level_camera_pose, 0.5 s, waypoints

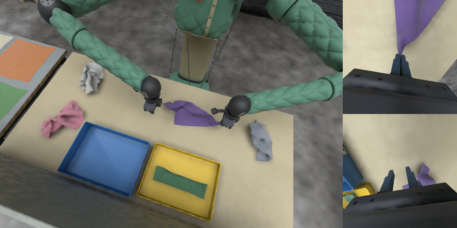R -68 757 354, -1 100 1, 29 0 96, 32. L 306 783 290, 0 100 0, 32 0 95, 2. Base. Camera 847, 3 92 40, 100 -4 0
R483689339499600501529500596032 L576696322500600500532500595002 B500500500

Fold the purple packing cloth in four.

R495693334499600501494499600032 L576696322500600500532500595000
